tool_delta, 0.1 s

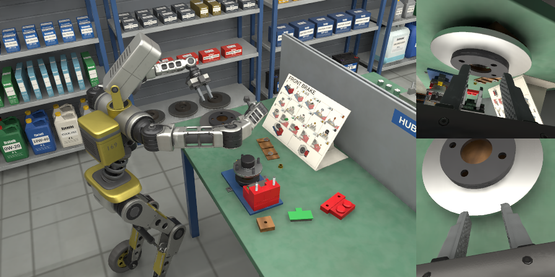R 99 1060 1600, -40 71 58, 82 0 57, 40. L -55 1031 1826, 40 71 -58, 82 0 57, 40. Base. Camera 1149, -3 58 81, 100 5 0

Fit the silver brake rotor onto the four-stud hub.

R476500521500500500500 L525497523499500499500
